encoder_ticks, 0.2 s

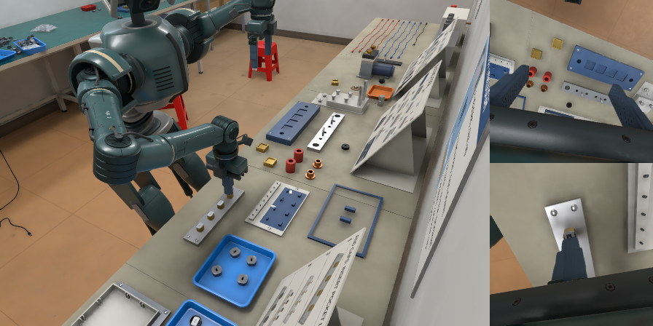R joints 85 47 -104 120 -101 77 -8, 369 -165 46, -1 0 -100, 99 -13 -1, 0. L joints 118 48 -86 118 119 -103 74, 344 172 322, 0 0 -100, 0 100 0, 110. Torso joints 374. Base. Camera 740 -846 725, -33 73 -60, 92 40 -3
3019,2578,868,3409,901,2924,1960,0,3389,2594,1073,3387,3399,880,2887,110,374,0,0,2048

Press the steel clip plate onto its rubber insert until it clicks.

3014,2564,869,3402,899,2923,1968,0,3389,2594,1073,3387,3399,880,2888,110,374,0,0,2048
